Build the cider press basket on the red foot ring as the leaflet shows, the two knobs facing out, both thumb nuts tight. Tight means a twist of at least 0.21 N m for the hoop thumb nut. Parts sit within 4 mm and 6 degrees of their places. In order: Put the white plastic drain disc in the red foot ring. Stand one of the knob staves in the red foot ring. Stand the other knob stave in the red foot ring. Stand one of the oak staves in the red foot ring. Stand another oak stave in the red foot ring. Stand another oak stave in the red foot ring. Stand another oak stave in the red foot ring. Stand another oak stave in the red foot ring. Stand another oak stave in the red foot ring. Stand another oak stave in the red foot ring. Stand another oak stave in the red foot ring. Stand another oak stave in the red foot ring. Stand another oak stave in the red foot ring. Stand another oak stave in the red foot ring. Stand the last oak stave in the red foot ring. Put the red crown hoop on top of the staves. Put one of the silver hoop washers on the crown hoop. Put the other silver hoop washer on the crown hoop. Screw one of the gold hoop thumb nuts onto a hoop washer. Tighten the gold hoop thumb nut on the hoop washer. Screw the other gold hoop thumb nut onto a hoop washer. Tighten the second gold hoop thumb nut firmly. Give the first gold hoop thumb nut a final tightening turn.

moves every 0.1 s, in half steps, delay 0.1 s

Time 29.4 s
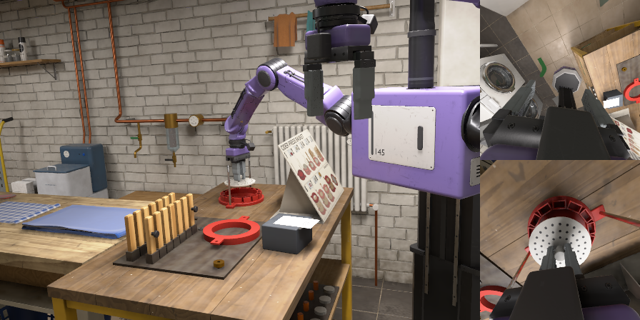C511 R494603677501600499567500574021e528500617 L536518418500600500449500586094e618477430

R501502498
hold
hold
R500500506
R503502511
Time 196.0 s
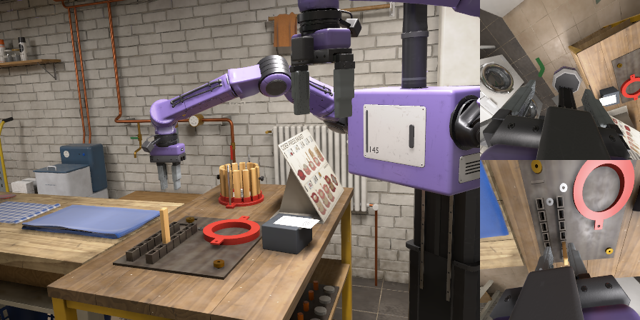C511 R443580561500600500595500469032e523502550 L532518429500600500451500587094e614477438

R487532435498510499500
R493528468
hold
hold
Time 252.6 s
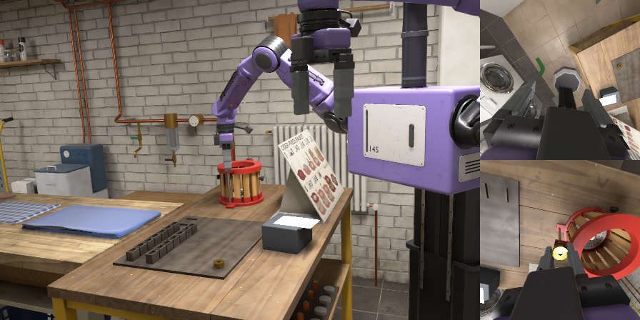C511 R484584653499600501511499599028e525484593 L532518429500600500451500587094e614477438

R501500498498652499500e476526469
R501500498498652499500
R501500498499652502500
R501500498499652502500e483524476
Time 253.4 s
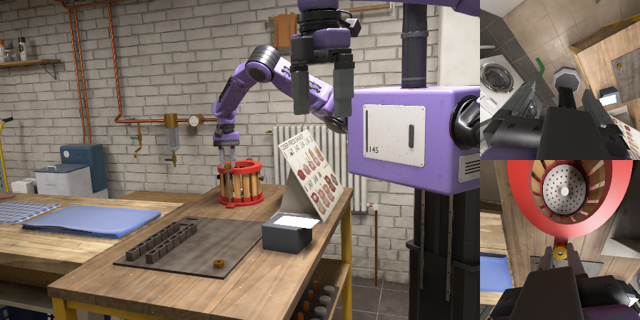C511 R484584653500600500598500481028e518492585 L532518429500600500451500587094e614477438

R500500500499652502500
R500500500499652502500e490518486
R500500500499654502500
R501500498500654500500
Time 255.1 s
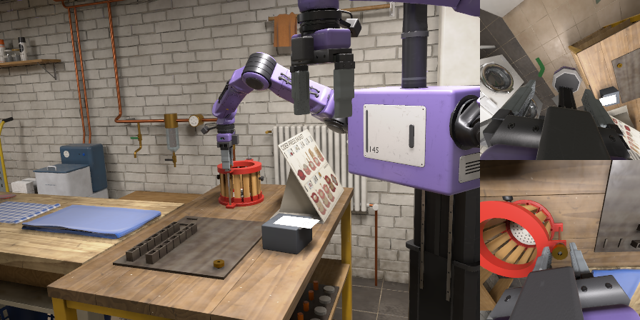C511 R484584652500600501477501403038e515497581 L532518429500600500451500587094e614477438

R500500500500414500500e503494505
R500500500500380500500
R500500500500364500500
R500498500500358500500e507488511
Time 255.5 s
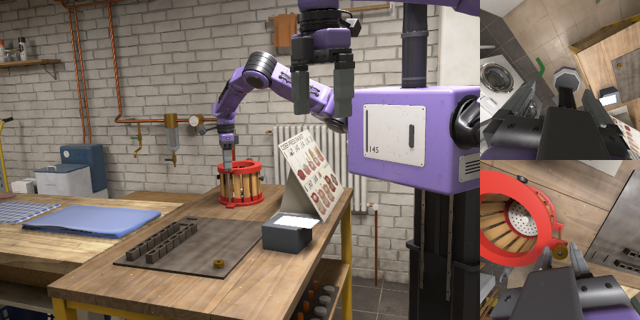C511 R484584652499600501521501402038e515496581 L532518429500600500451500587094e614477438

R500498500500356500500
R500500500501354498500
R501500498501354498500e509484511
R501500498500354500500
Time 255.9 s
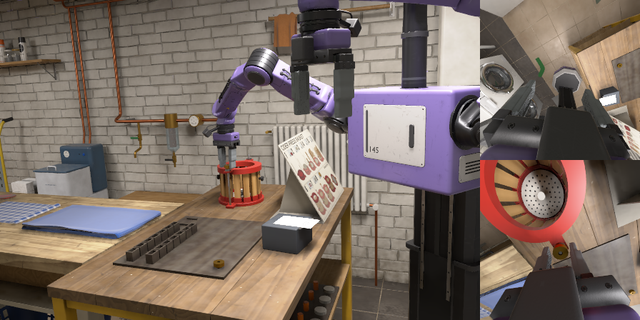C511 R484584652499600500584501445038e517494583 L532518429500600500451500587094e614477438

R500500500500356500500e511484512
R502500501500356500500
R502500501502356501500
R500498500502354501500e515480518
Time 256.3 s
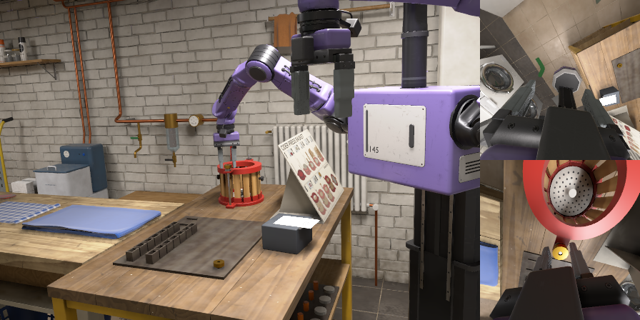C511 R484584652499600500598500520038e518491586 L532518429500600500451500587094e614477438

R500500500502354501500
R500500500501354498500
R500500500501356498500e517480524
R500500500501356498500
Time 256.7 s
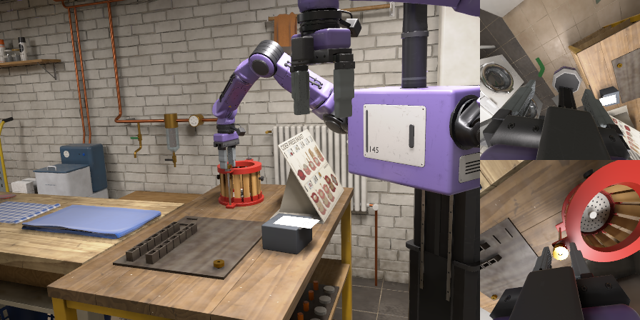C511 R484584652499600500555500584038e521488589 L532518429500600500451500587094e614477438

R500498500500356500500
R500498500500356500500e524478531
R501498498502354501500
R500500500502356501500
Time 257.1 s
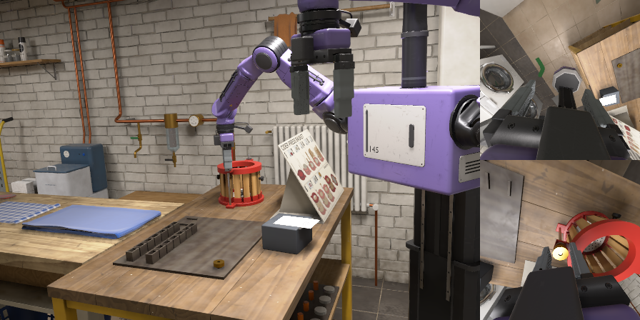C511 R484584652500600500480500598038e525484594 L532518429500600500451500587094e614477438

R500500500502356501500e528482536
R500500500500356500500
R500500500500362500500
R500500500500398500500
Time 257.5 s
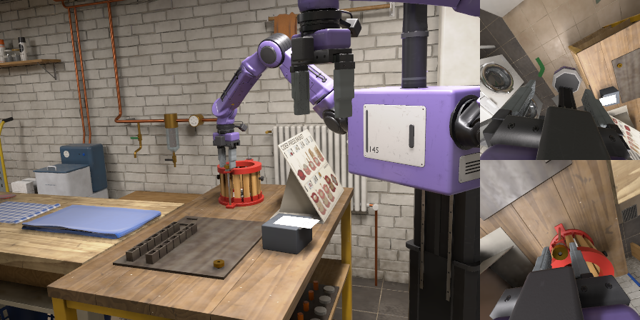C511 R484584652499600500416499555038e529481599 L532518429500600500451500587094e614477438

hold
R500500500502476501500
hold
hold
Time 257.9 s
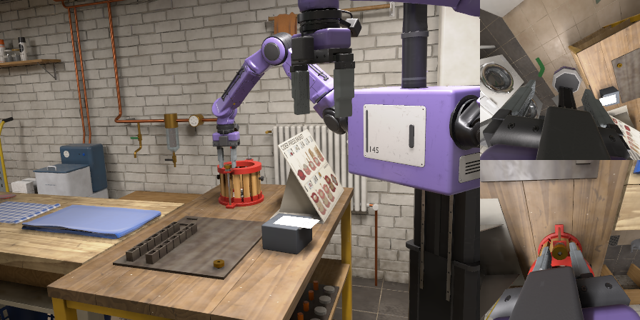C511 R484584653499600500403499523038e532480604 L532518429500600500451500587094e614477438

R500498500500500500462
hold
hold
hold
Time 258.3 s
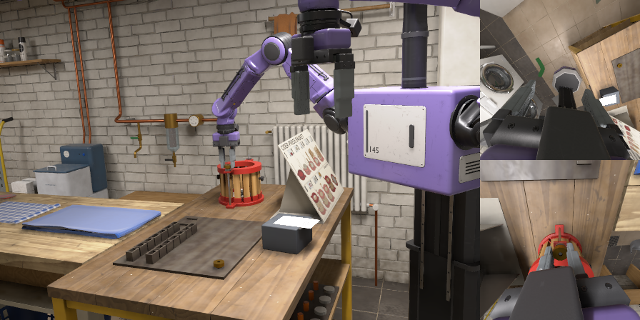C511 R484584652499600500403499522028e532480604 L532518429500600500451500587094e614477438

R499500502500508500500
R499500502500548500500
R499500502500592500500e476510465
R500500500500628500500
R500500500500646500500
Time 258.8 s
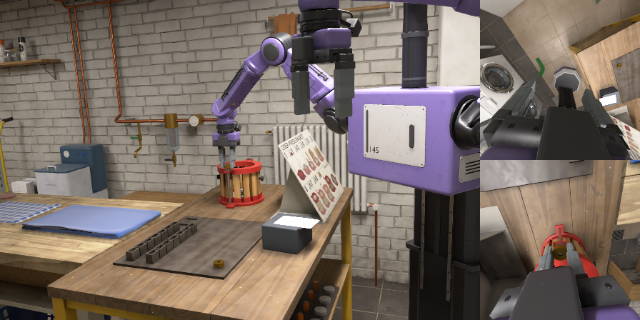C511 R484584652499600500408499540028e531480602 L532518429500600500451500587094e614477438

R500500500500652500500e467522454
R500500500500654500500
R500500500500654500500
R500500500500654500500e472526462
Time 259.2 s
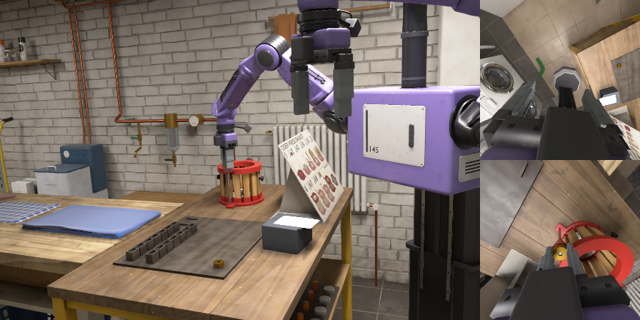C511 R484584652500600500465500594027e526483595 L532518429500600500451500587094e614477438

R500500500499654502500
R501500498499654502500
R501500498499654502500e478524470
R501500498499654502500
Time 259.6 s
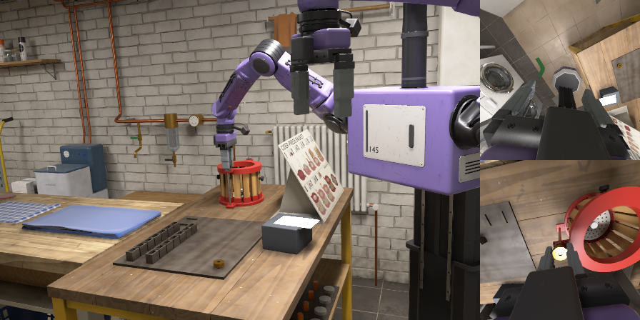C511 R484584653500600501546500589027e522487590 L532518429500600500451500587094e614477438

R501500498499654502500
R501500498499654502500e484522478
R501500498499654502500
R501500498499654502500e485522481
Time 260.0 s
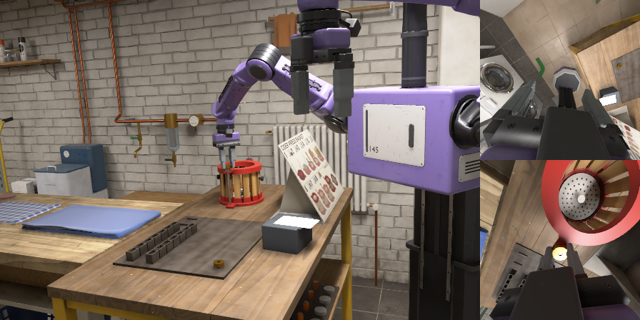C511 R484584653500600501597500525027e519491586 L532518429500600500451500587094e614477438

R501500498499654502500
R499500497499654502500e488520484
R499500497499654502500
R499500497499654502500
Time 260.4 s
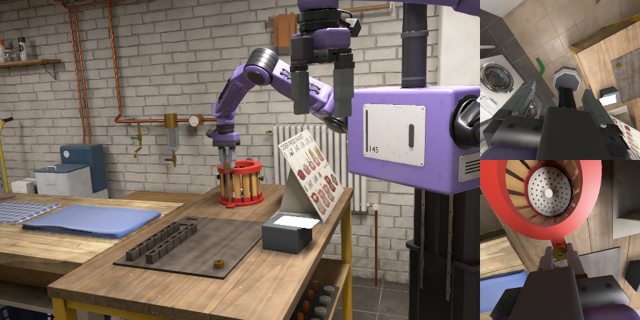C511 R484584653500600500584500446027e517494583 L532518429500600500451500587094e614477438

R499500497499654502500e492514487
R499500497499654502500
R498500499501654503500e492516487
R498500499501646503500
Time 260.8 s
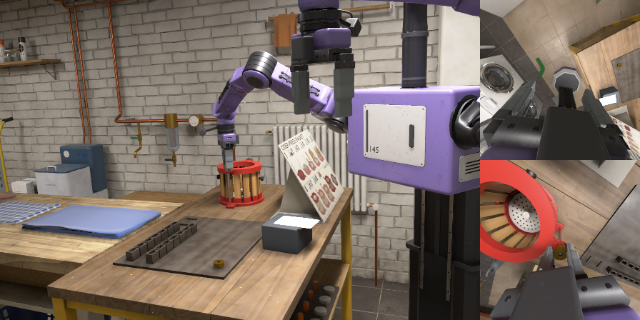C511 R484584653500600500516500401027e515496582 L532518429500600500451500587094e614477438

R498500499501608503500
R498500499500564500500
hold
R498500499500508500500
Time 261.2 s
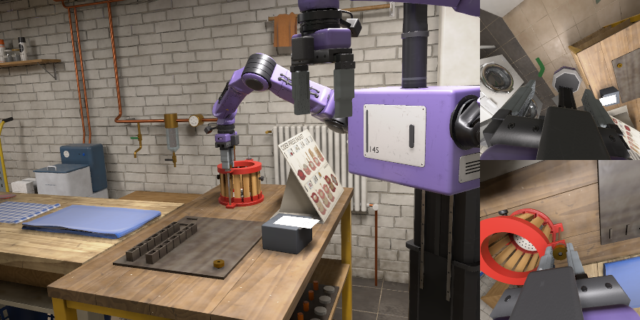C511 R484584652500600500453500412027e515498581 L532518429500600500451500587094e614477438

hold
hold
R498500499500500500511
hold
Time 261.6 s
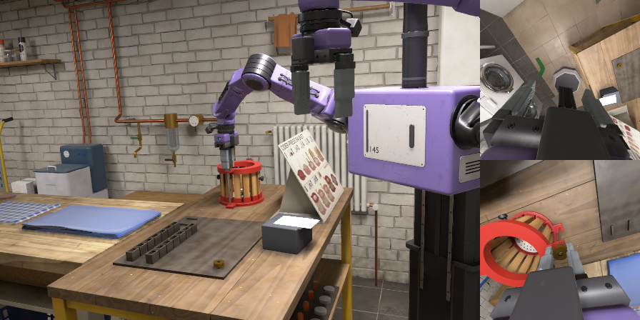C511 R484584652500600500449500414027e515498581 L532518429500600500451500587094e614477438

hold
hold
R502500501500476500500e499502497
R502498501500434500500
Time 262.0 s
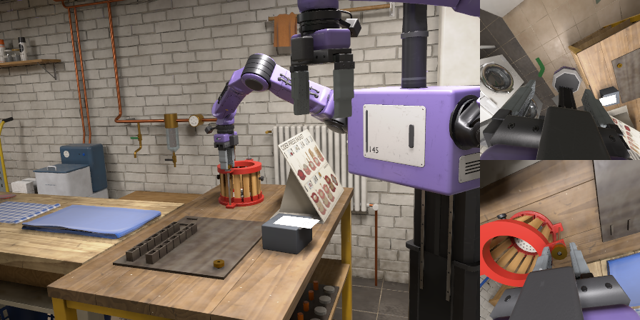C511 R484584652500600500450500414038e515498581 L532518429500600500451500587094e614477438

R502498501500394500500e503494503
R500500500500368500500
R500500500500360500500e506490506
R500500500502356501500
